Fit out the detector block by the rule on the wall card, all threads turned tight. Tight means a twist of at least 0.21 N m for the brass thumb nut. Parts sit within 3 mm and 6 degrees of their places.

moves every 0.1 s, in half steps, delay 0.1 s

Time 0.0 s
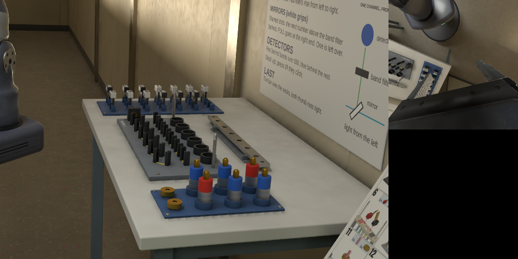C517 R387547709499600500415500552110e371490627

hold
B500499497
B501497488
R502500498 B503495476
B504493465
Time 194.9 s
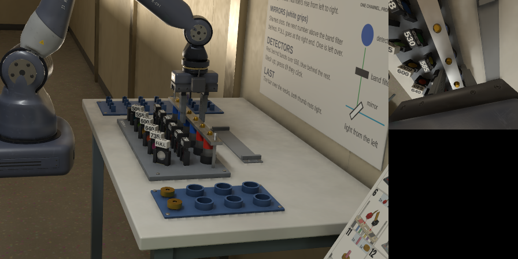C517 R505612627500600500596500528044e441498621

hold
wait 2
R498478500
R498456494
R497446466500488500500
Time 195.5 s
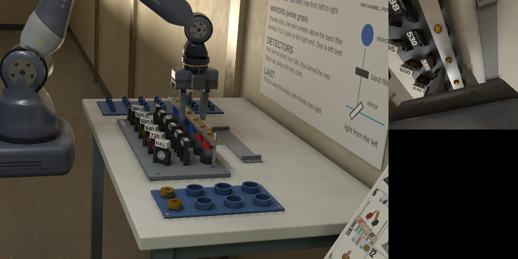C517 R505608626500600500596500528044e440498621

R494450432500474500500
R492468406500458500500
R492488398498448502500
R494498392498444502500
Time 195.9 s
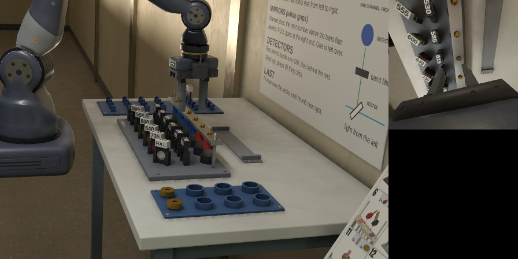C517 R504600611500600501587499550044e434495617

R494500390498442500500
R492500390498442500500
R492500392498442500500
R492502392498442500500
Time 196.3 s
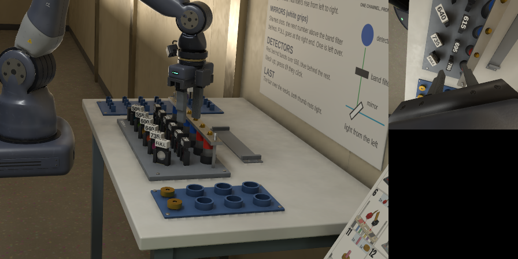C517 R502600588500600500558500582044e434496609

R492500394498442502500
R492500392498440502500
R494500392500440500500
R492500392500442500500
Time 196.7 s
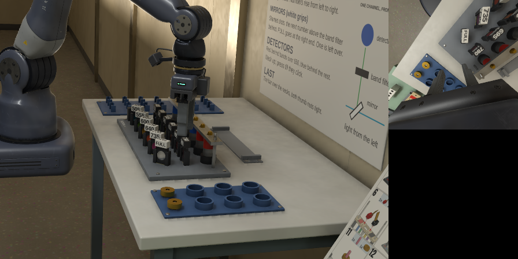C517 R501600564500600501517500599044e437498600

R492500392498442500500
R492502392498442500500
R492508396498442500500
R492528406498442500500
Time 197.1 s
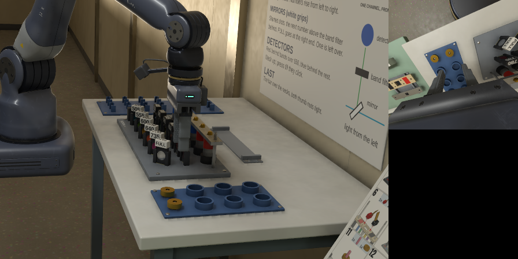C517 R499600541500600501473499596044e440503589

R494552422498444500500
R497566452498456500500
R498570478498470500500
R500552496498486500500
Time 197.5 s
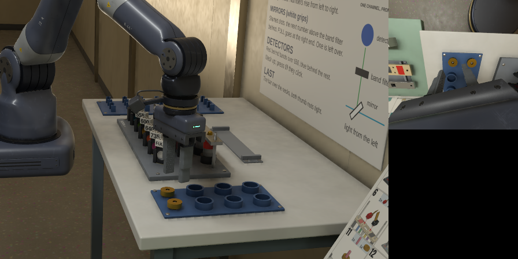C517 R498612526500600501440499580044e445511578

R500532502
R500512502
R498504502
hold
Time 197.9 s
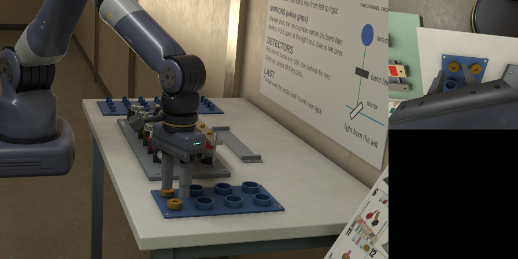C517 R498618526500600500437500578044e447514575

hold
hold
hold
R500498502
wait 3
R500516504
R500530506
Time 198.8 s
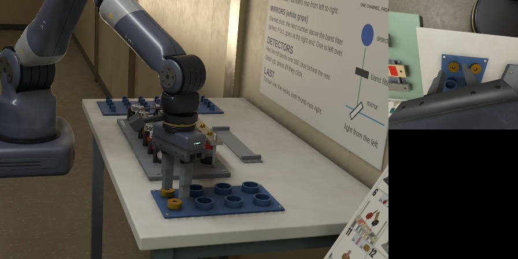C517 R498619526500600500438500578044e447514575

R500534504
R498528502
R498516502
hold
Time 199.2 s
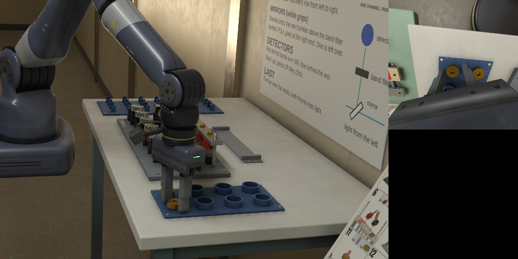C517 R498626527500600500438500578044e449517574

R500498500
R500498500500500500460
R498498500500500500460
R498498500500500500460
hold
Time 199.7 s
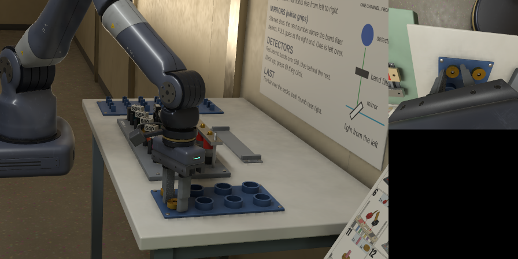C517 R498626527500600500438500578031e450517573

hold
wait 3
R500478502
R500454502500498500500
R498426502500492500500
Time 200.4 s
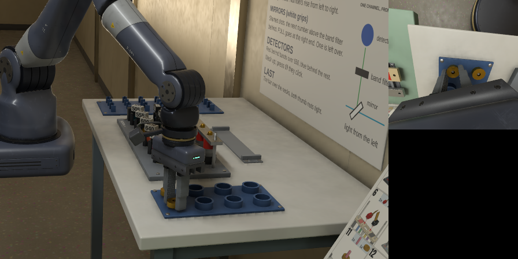C517 R499624527500600500438500578027e449516574

R498408504500482500500
R504400516500472500500
R513408536500464500500
R521442564500460500500
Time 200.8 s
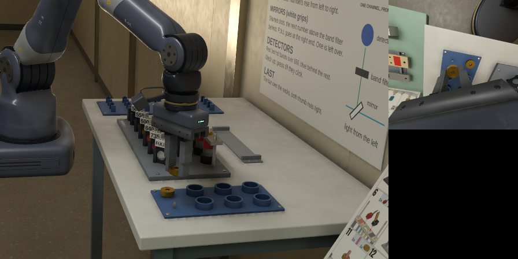C517 R499606528500600500428500569027e444509580

R530472585500458500500
R534490595500458502500
R536496597502458500500
R536498599502458500500
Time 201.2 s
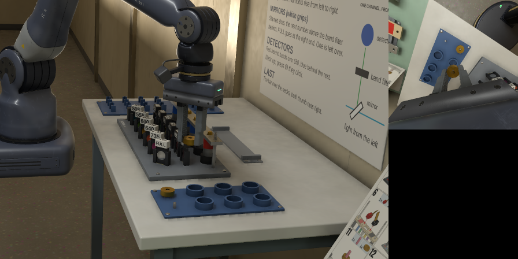C517 R505598545500600499410500544027e443504590

R534500599500458500500
R534498597500460500500
R534498595502462500500
R530502585502464500500
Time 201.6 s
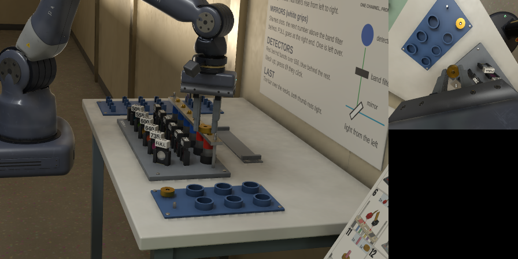C517 R513598566500600500401500514027e445502599

R524506567500472500500
R515512542500484498500
R504516518
R498510504502500500500
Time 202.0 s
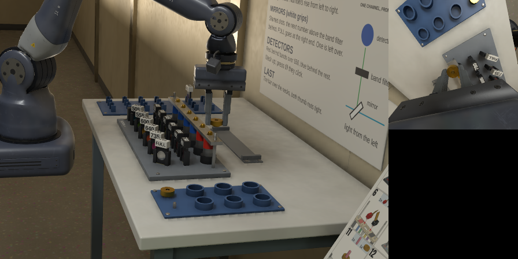C517 R519599581500600499400500493027e447503604

hold
hold
hold
hold
R500504500
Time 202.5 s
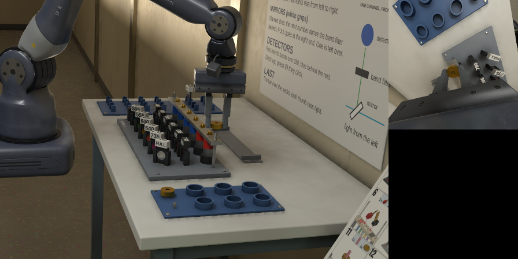C517 R519601581500600500400500493027e448503604

R498508500
R498516500
R498520500
R498522502
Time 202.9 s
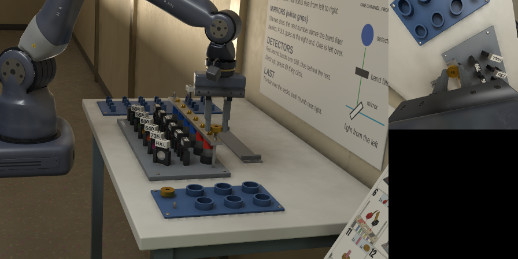C517 R519603581500600500400500493027e448503604

R498520500
hold
R500502498
hold
hold
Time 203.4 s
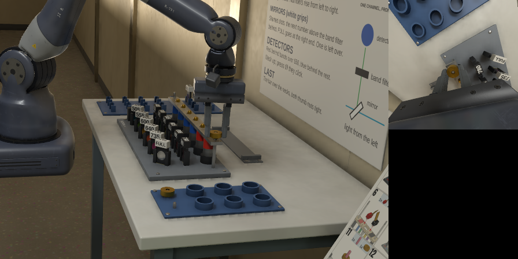C517 R519606582500600500400500493027e450504603

R500502498500546500500
R500502500500592500500
R500502500500608498500
R500502500500608498500
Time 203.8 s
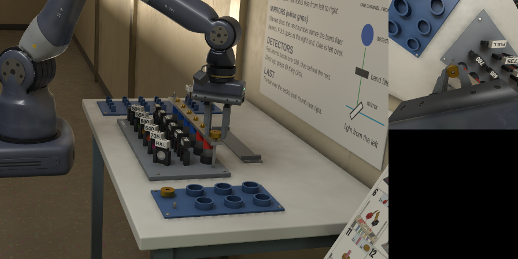C517 R519606582500600500406500535027e450504603

R498502498500610500500
R498502498500610498500
R498502500500612498500
R498502500500610500500
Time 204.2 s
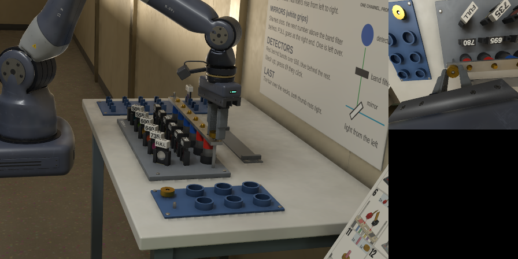C517 R519606581500600500461500592027e450504603

R498502500500610500500
R498502500500610498500
R498502500500612498500
R498502500500612500500
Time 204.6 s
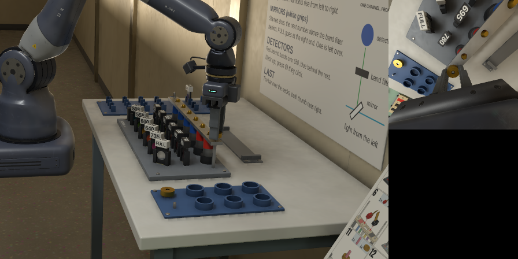C517 R519606581500600500541500591027e450504603

R498502500500608500500
R498502502500610498500
R498502502500610498500
R498502502500610498500
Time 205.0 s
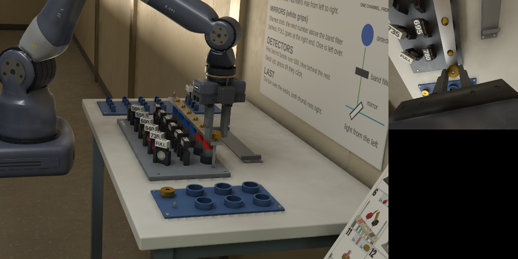C517 R519606581500600500595500532027e450504603

R498502502502610498500
R498502502502610498500
R500502502500610498500
R500502502500612498500
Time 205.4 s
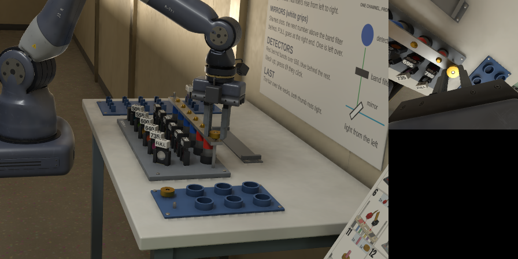C517 R518606581499600500588501453027e450504603

R500502502500612498500
R500502502500608498500
R500502502500610498500
R500502502500604498500
